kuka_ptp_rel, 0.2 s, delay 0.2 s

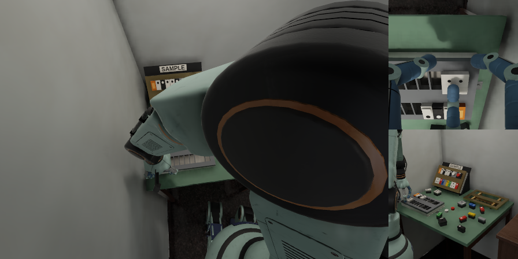R joints -60 23 119 -17 33 -2, 189 365 65, 1 0 -100, 25 97 0, 49, tips 0 -33 147, 29 17 147, -27 15 147. Torso joints 215. Base. Camera 42 220 666, 49 7 -87, 13 -99 0

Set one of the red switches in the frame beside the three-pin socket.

PTP_REL {A1 6.42, A2 -2.04, A3 1.22, A4 1.25, A5 -0.25, A6 -11.67}
GRIP(43.6)
SET_middle({middle_x -1.4, middle_y 1.1, middle_z 0.5})
